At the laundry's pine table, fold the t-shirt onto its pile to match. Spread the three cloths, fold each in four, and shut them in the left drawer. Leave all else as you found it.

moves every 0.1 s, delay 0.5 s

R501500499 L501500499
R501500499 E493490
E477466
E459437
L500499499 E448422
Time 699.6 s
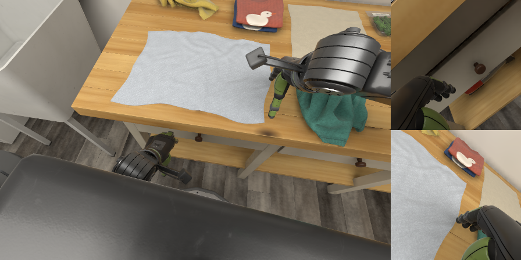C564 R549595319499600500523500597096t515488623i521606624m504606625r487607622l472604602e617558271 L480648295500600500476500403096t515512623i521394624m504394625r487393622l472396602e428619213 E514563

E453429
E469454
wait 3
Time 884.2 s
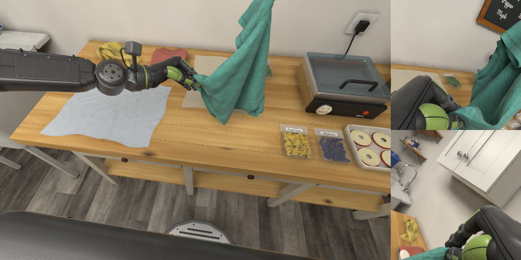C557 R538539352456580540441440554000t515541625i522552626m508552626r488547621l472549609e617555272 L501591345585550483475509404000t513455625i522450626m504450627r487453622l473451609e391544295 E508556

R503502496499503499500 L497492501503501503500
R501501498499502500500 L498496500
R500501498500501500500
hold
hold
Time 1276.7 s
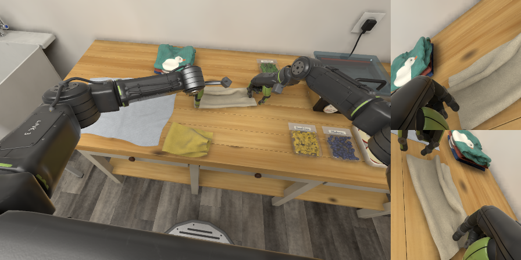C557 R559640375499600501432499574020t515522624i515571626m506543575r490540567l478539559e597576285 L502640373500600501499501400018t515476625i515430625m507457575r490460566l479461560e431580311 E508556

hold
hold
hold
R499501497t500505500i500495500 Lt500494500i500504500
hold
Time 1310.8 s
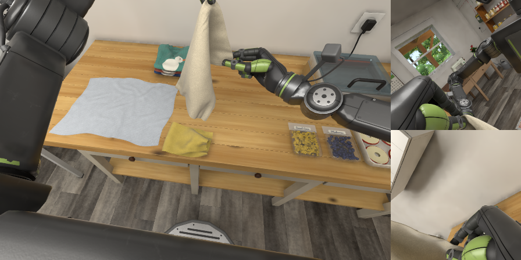C557 R520573345401503513513500599000t515541625i516557626m506544574r490540566l478539559e621564264 L505539343535587464439550561000t516458626i516444627m507455563r490457556l478459551e442540316 E508556

Rt501516495i502486495m500500498r500500498l501501498
Rt502523492i504480492m500500497r500500497
Rt502524491i504478491m500500497r500500497l501500497
Ri504478491m500500497r500500497l500500498
Rm500500497r500500497l500500498
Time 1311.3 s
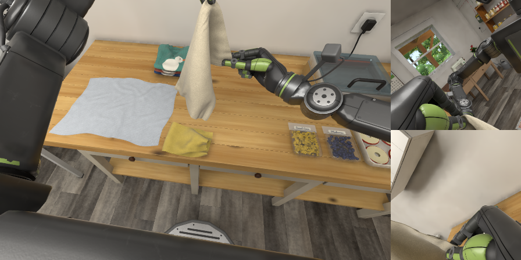C557 R520573345401503513513500599000t515541626i516556627m506544574r490540566l478539559e621564264 L505539343535587464439550561000t516458626i516444627m507455563r490457556l478459551e442540316 E508556

Rm500500497r500500497l500500498
Rm500500497r500500497l501501498
Rm500500497l501501498
Rm500500497r500501497l500501498
Rm500500497l500500498
Rm500500497l500501498
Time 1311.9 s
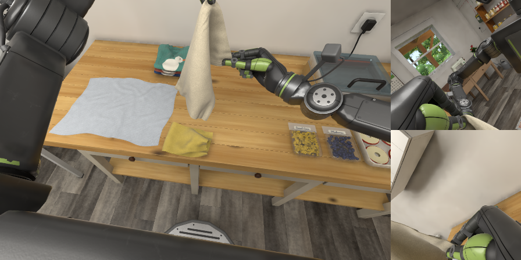C557 R520573345401503513513500599000t515543626i516556627m506544569r490540561l479540556e621564264 L505539343535587464439550561000t516458626i516444627m507455563r490457556l478459551e442540316 E508556

Rm500501498r499501499l500501499
hold
Rr499502499
hold
hold
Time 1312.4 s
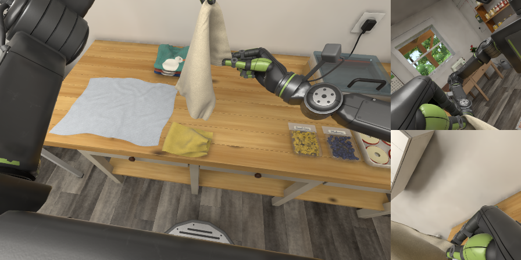C557 R520573345401503513513500599000t515543626i516556627m506544565r491541557l479541552e621564264 L505539343535587464439550561000t516458626i516444627m507455563r490457556l478459551e442540316 E508556

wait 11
R498499498
R498498498
hold
hold
hold
hold
hold
hold
R501500498501500498500 L500502496501499500500
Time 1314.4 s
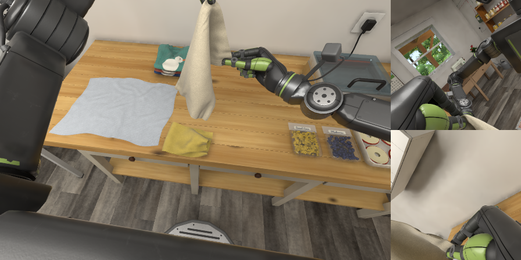C557 R520573345401503513513500599000t515543626i516556627m506545563r490543556l478542551e621564264 L505539343535587464439550561000t516458626i516444627m507455563r490457556l478459551e442540316 E508556

R505502498501500496500 L502504496502497500500
R510503498502499494500 L504508496503496501500
R514504498504498491500 L505510497505495501500
R518505497505498489500 L507512498506494501500
R520505497505498488500 L508513498506493502500
R520504497505498487500 L509513498506492502500
R520503497505498487500 L508513498506492502500
R519501497505498487500 L508514498506493502500
R519501497505498487500e502493497 L508514499506492501500
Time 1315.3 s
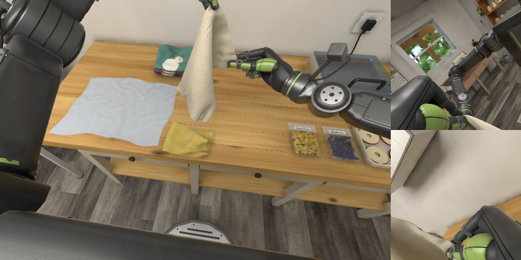C557 R524575345401512512512496599000t515543626i516556627m506545563r490543556l478542551e623562261 L507542343536588470435547560000t516458626i516444627m507455563r490457556l478459551e439542316 E508556

R519500497505498487500e502493497 L509513499506492501500
R519499497505498487500 L508513498506493502500
R520499497505499487500 L509513498506493502500
R519499496505498487500 L509513498506492502500e499501500
R517498496505498487500 L509513499506492502500
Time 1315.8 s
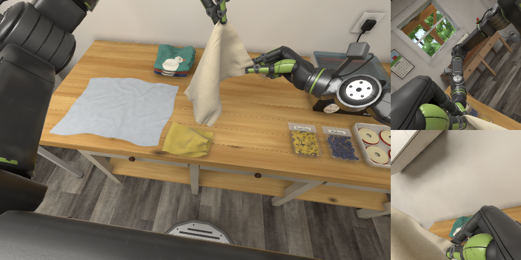C557 R536578344406533510506484599000t515543626i516556627m506545563r490543556l478542551e627560254 L512549344535592485426537555000t516458626i516444627m507455563r490457556l478459551e433546316 E508556

R516498497505498487500 L509513499506493502500
R516498497505498487500 L508514499506493502500
R515497497505498487500 L508514499506493501500
R514496497505498487500 L509514498506493501500
R513496497505498487500 L509514498506493502500
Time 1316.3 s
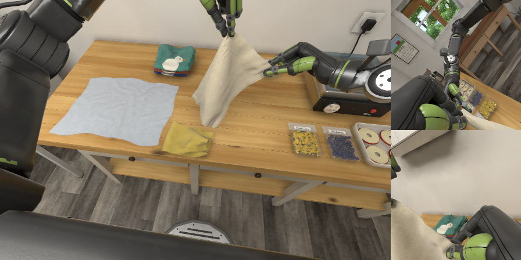C557 R547579343416553511497475597000t515543626i516556627m506545563r490543556l478542551e629555248 L517556345533594500417529548000t516458626i516444627m507455563r490457556l478459551e428548316 E508556

R512496497505498487500 L509513499506492502500
R511498497505498487500 L509513499506492502500
R510499497505498487500 L509513498507493502500
R510499497505498487500 L509513498507493502500e505498501
R509499497505498487500 L509514499506493502500e508499502
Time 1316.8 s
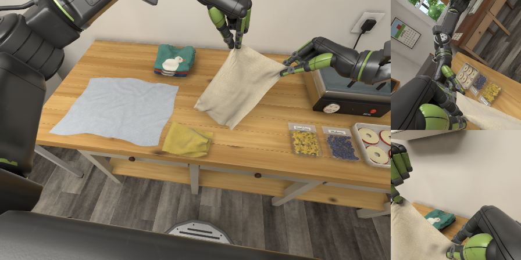C557 R558578342432572515486467593000t515543626i516557627m506545563r490543556l478542551e631551243 L523565346528595516410520539000t516458626i516444627m507455563r490457556l478459551e426549315 E508556

R508499498505499487500 L509514499506493502500e509498502
R507499498505499489500 L508512499505493501500
R505500498504499491500 L506510499504494501500
R503499498503499493500 L504507499503496501500
R501500498501499495500 L502505498503498501500
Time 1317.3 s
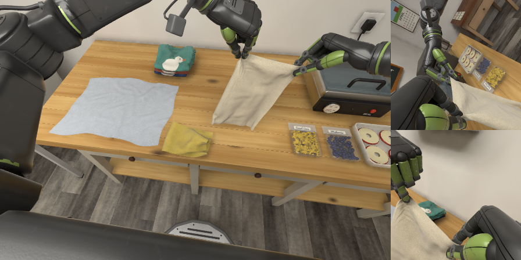C557 R564578342448583519475464590000t515543626i516557627m506545563r490543556l478542551e631550242 L528571347522593529405513529000t516458626i516444627m507455563r490457556l478459551e426548315 E508556

hold
hold
hold
hold
hold
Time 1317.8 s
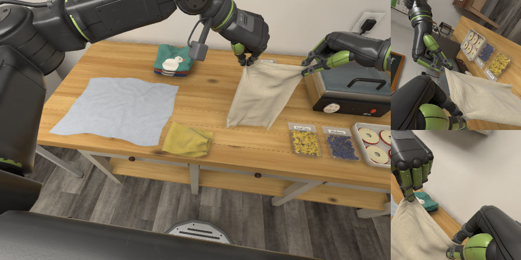C557 R569578342465590525466462586000t515543626i516557627m506545563r490543556l478542551e631548241 L532577348516591540402509519000t516458626i516444627m507455563r490457556l478459551e428545315 E508556

hold
hold
hold
hold
hold
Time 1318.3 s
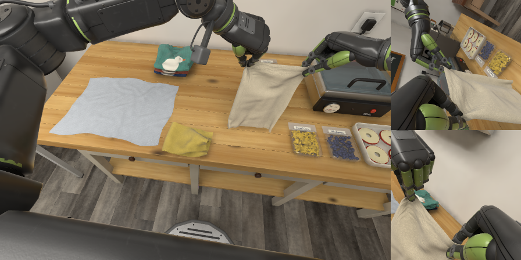C557 R569578342466590525465463586000t515543626i516557627m506545563r490543556l478542551e631548241 L532577348515590541402508519000t516458626i516444627m507455563r490457556l478459551e428545315 E508556

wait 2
R500500502501500499500 L499500503
R500500507 L500501507501499500500
R501501513501500500500e495497519 L501502513
R501502518502500500500 L501503517502500500500
R502503519503500500500 L501504519502500499500
